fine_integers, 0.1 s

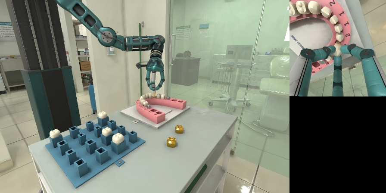R 429 298 100, -3 -4 -100, -43 90 -2, 13, tips 0 -14 152, 14 8 152, -13 8 152. Base. Camera 875 -359 321, -58 75 -32, 79 61 -2
42922,29800,10043,6914,-30248,442,1343,0,-1436,15193,1357,783,15202,-1301,751,15210,0,0,0

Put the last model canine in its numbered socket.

42926,29811,9433,6911,-30260,434,10,0,-193,14587,-254,-165,14258,279,-158,14266,-5,0,1
